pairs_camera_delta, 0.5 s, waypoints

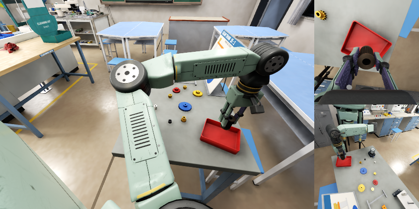R 286 61 496, 0 75 67, 100 -1 2, 34. Base. Camera 493, 0 -74 -67

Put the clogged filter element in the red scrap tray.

position x=-3 y=+20 z=+15 rotation rx=+0.1 ry=+0.2 rz=-0.2 grip=-34 | base forward=+0 left=+0 turn_left=+0.0
